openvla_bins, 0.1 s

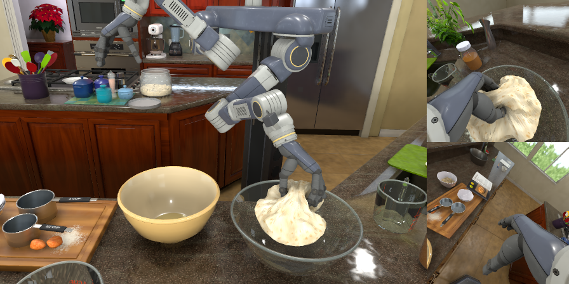R -282 -243 910, 8 95 31, -100 7 3, 96, tips 15 -12 123, 21 106 124, 4 106 125, -13 107 122, -28 104 102. L 194 136 711, -21 98 7, -92 -22 32, 34, tips 13 -21 124, 20 -69 126, 4 -71 126, -12 -89 122, -29 -105 101. Camera 1479, 2 -92 -40

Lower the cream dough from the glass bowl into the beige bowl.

128 128 128 128 128 128 255 128 128 128 128 128 128 128 128 128 128 128 128 128 128 128 128 115 122 128 128 128 46 128 128 128 128 128 128 128 128 128 128 128 128 128 128 128
